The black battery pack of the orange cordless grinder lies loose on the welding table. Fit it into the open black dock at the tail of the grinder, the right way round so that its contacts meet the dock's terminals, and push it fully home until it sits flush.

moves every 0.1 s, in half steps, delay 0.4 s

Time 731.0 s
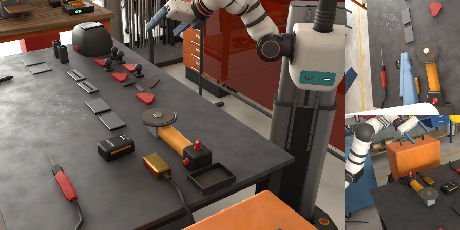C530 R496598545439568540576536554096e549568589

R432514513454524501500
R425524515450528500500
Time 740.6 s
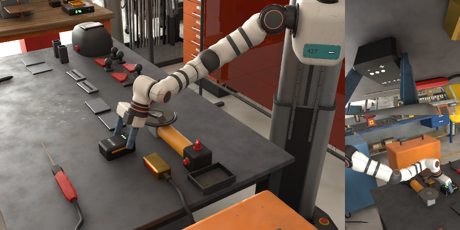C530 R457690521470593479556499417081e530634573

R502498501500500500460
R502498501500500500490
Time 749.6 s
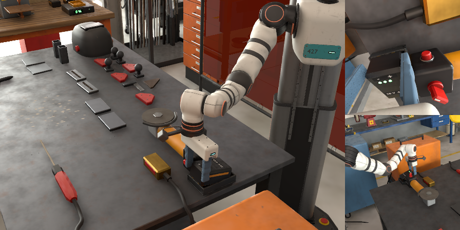C530 R510684485497600498448500585072e552640540

R500514500508500488500
R500512500507500490500
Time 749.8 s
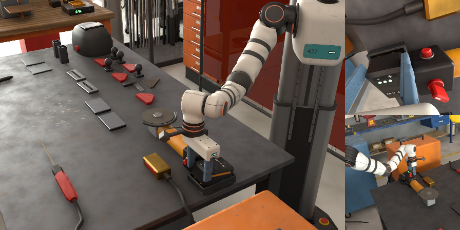C530 R510684486499600500448500585072e552640539

R500510500504500493500
R500508500
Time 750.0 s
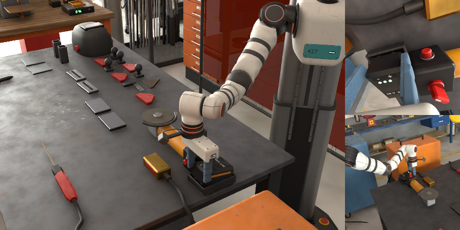C530 R510685486503600502448500585072e551636537

hold
R501498502
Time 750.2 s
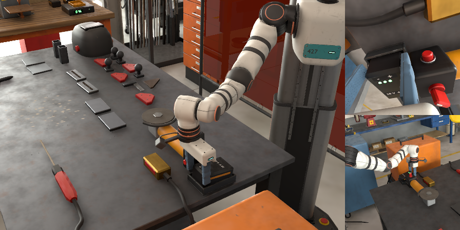C530 R510688486509600505448500585072e550632533

R501498502499498502500
hold
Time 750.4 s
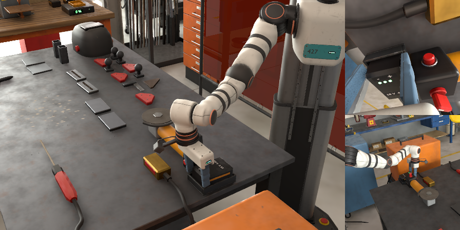C530 R510689486511599507448500585072e550629532

hold
R501506502
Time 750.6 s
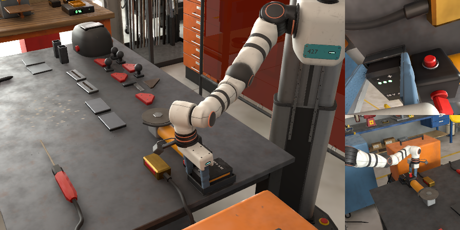C530 R510689485511599506448500585072e550629532

R501514502499500504500
R501524502
R501532502499498504500
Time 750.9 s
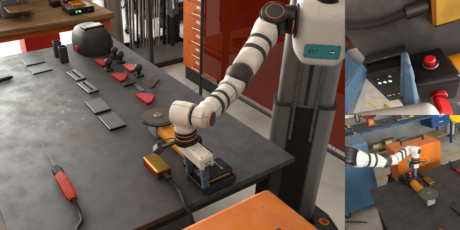C530 R510689485511599506448500585072e550629532

R501532502
hold
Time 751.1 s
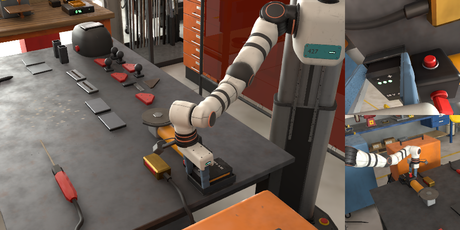C530 R510689485510599506448501585072e550629531

hold
R501510502502500499507
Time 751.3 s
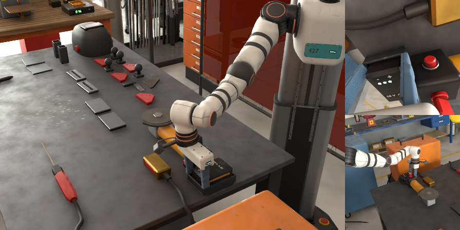C530 R510690485509599504448502585072e550629532

R501498502502500499510
R501496502502500501509
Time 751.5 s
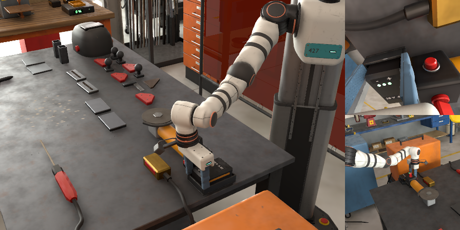C530 R510690485509600504448501585072e550629532

R504496501
hold
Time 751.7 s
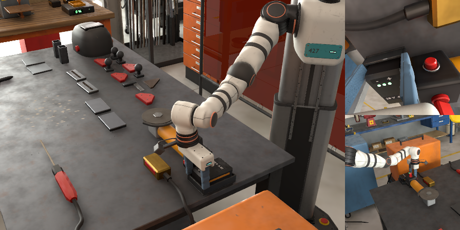C530 R510690485509600504448501585072e550630532

R505494504
R503482505
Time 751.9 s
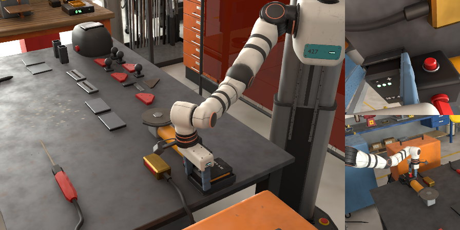C530 R509690485509599505448500585082e550631533

R501466504
R503458503
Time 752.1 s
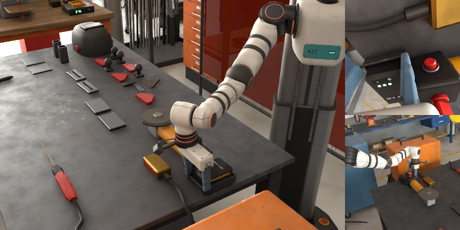C530 R509690485509599505448500585081e551631533

R508460500
R519474491
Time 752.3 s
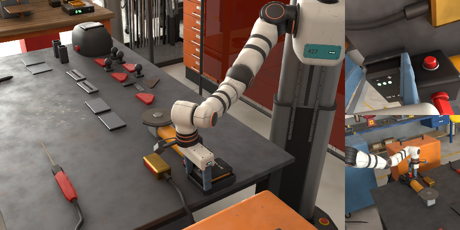C530 R509689486509599505448500585081e550632533

R534488483
R550496487
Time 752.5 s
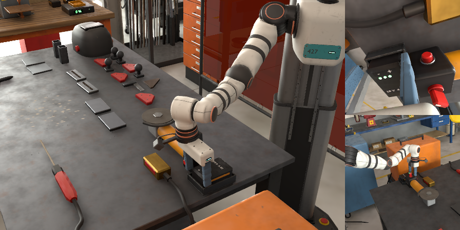C530 R509684486509600505448500585081e550632534

R559504498
R546512505
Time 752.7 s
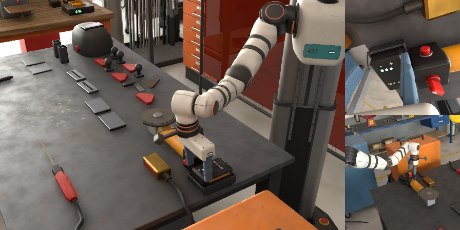C530 R511681485509599505448500585081e551632533

R527516508
R513520506
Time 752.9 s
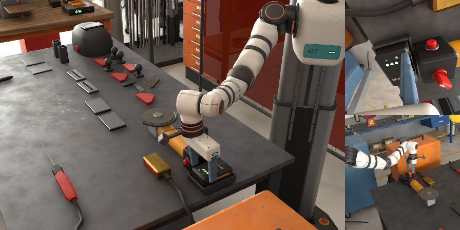C530 R516681483509600505448500585081e553634533

R507522504
R503524503
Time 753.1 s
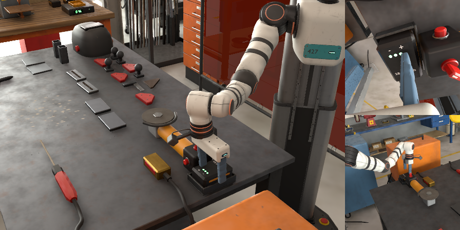C530 R521682483508600505448500585081e556638535

R503530503
R503532503
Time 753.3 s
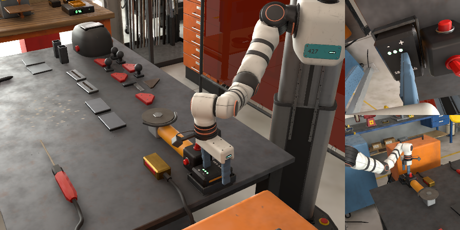C530 R523683484508600505448500585081e556640536

hold
R503532503506500495500
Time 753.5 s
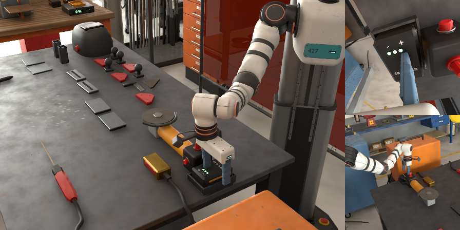C530 R523683484507600504448500585081e556640536

hold
hold
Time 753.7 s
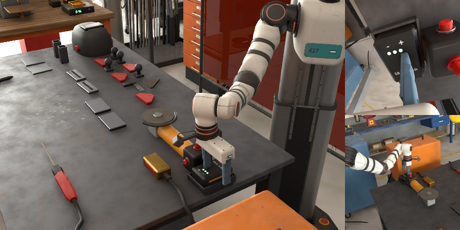C530 R523683484507600504448501585081e556639536

R503512503
R501494502
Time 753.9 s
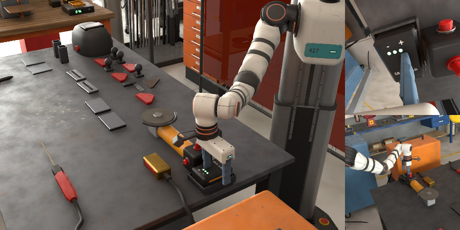C530 R523683484507600504448500585081e557639536

R490484499503502497500
R474478495
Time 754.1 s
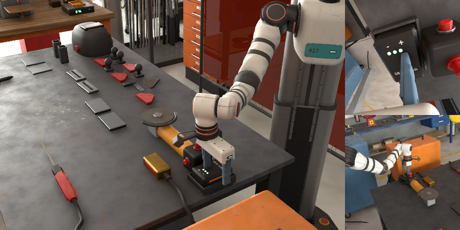C530 R523683484507600504448500585081e557639536

R459484498
R448494506
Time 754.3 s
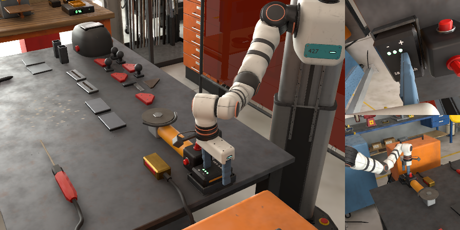C530 R522683484508599506448500585081e556639536

R456502516
R472506525500500500500
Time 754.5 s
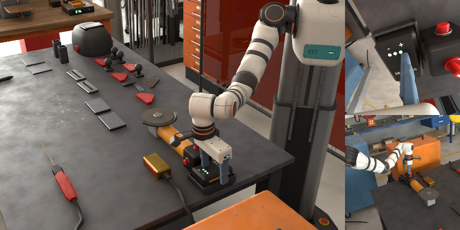C530 R519681483509599506449499586081e555636534

R488516519
R500528508500500500497
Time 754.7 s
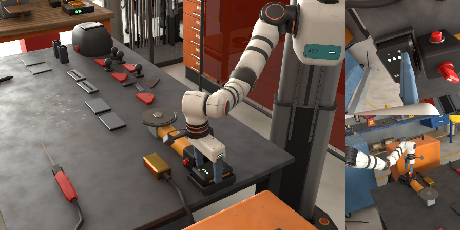C530 R512681484509599506449499586081e552631532

R506532500
R507526496
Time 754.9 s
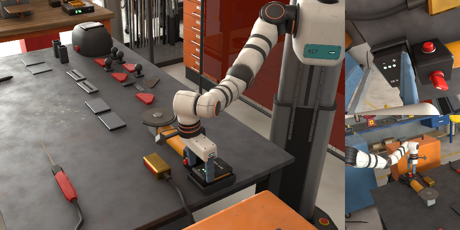C530 R510681486510599507449499586081e550631533

R504514499
hold
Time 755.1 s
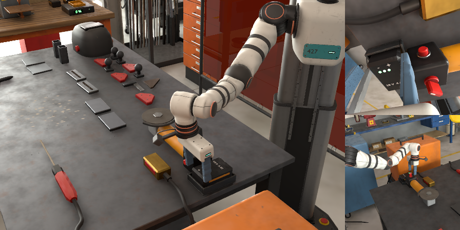C530 R509685487510599507449499586081e550631534

R503500503
R503500503500500500460
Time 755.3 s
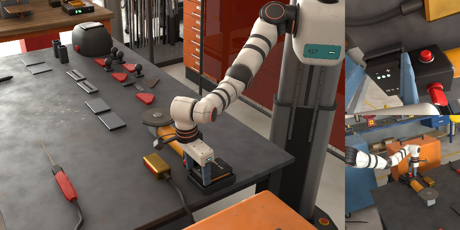C530 R510688486510599507449499586078e550631533

R504498501500500500460
R501498502499500502460
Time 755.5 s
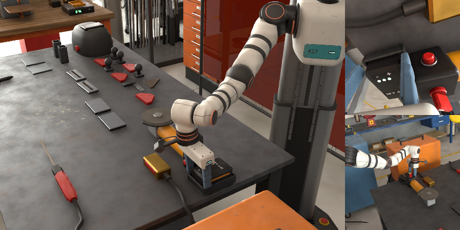C530 R510688486510599507449499586078e551631533

R501498502499500502490
R501496502500500500490
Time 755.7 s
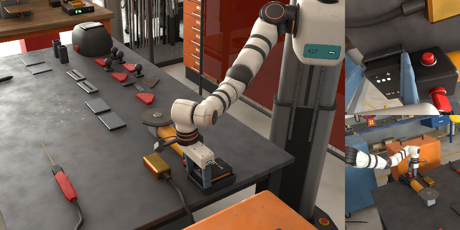C530 R510689486510599507449499586071e551631533

R501492502500500500490
R501488502
